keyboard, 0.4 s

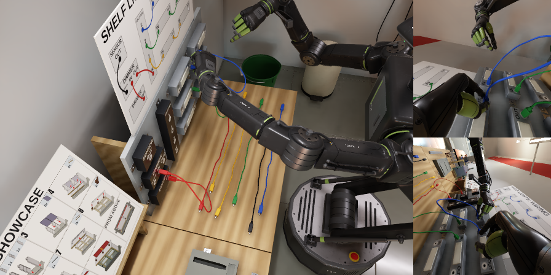R 65 749 1007, -75 65 -8, -28 -43 -86, 8, tips 15 31 124, 15 63 125, 6 43 75, -10 40 66, -22 39 59. L -74 755 866, -55 60 58, -33 48 -81, 0, tips 18 -36 124, 17 -58 126, 7 -45 63, -10 -44 55, -22 -42 51. Base. Camera 1066, -4 80 60, 100 5 0

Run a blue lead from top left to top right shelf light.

L> x1 thumb 0 -4 -3 index 1 4 -3
